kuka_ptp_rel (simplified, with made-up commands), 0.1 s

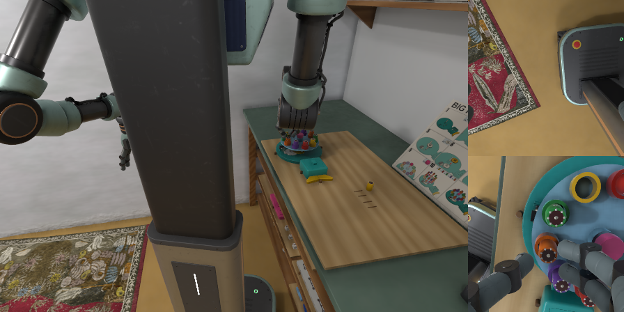R joints 4 -3 92 -3 -95 57, 442 -222 118, 0 0 -100, 54 -84 0, 21, tips 0 -19 146, 12 18 147, -12 19 147. L joints -48 16 127 11 -77 90, 160 282 110, 0 0 -100, -17 -99 0, 126, tips 0 75 145, 12 -74 147, -12 -74 147. Torso joints 919. Base. Camera -497 -170 608, 83 16 -54, 16 -99 -4

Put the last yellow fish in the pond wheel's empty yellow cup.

R: PTP_REL {A1 -2.07, A2 3.04, A3 2.86, A4 2.93, A5 -0.76, A6 4.15}
R: GRIP(22.8)
